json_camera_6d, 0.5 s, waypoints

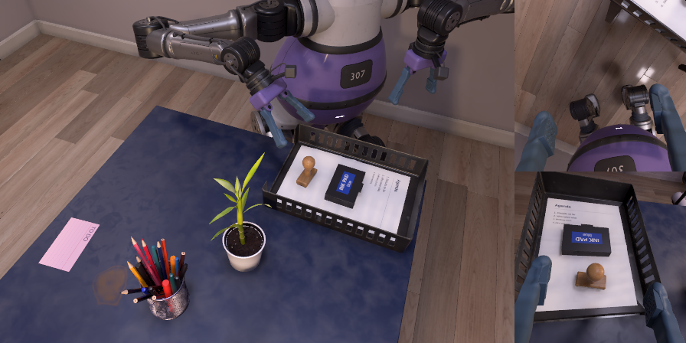R 89 -100 975, 61 78 16, -61 59 -53, 100. L 394 -199 1052, 0 67 74, -92 29 -26, 100. Camera 807, 0 -67 -74
{"right": {"position": [0.089, -0.100, 0.975], "rotation": [0.512, -0.224, -0.829, -0.608, 0.587, -0.535], "gripper": 0.100}, "left": {"position": [0.394, -0.199, 1.052], "rotation": [0.389, 0.684, -0.618, -0.921, 0.289, -0.260], "gripper": 0.100}}

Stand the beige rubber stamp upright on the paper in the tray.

{"right": {"position": [0.076, -0.126, 0.962], "rotation": [0.514, -0.221, -0.829, -0.607, 0.589, -0.533], "gripper": 0.100}, "left": {"position": [0.394, -0.199, 1.052], "rotation": [0.388, 0.683, -0.619, -0.922, 0.288, -0.260], "gripper": 0.100}}
